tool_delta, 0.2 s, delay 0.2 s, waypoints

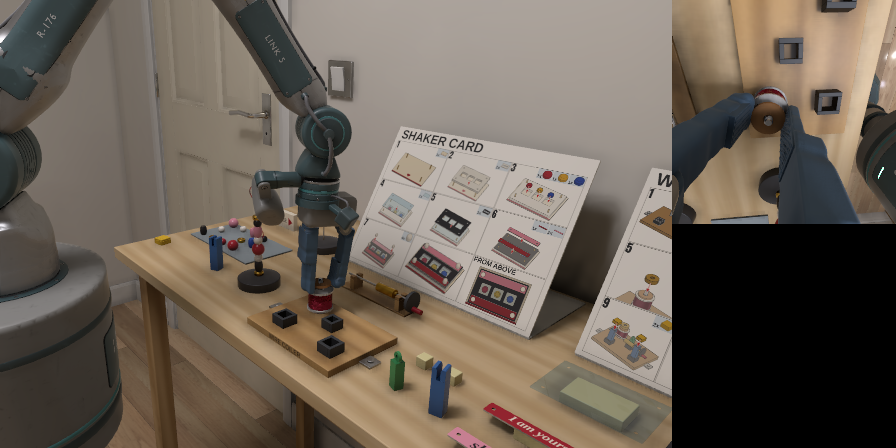R -32 383 827, -6 100 -3, -91 -7 -40, 32. Base. Camera 1245, 1 32 95, 100 -2 0

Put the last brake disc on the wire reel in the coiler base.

R500501499500500501512 B500500500
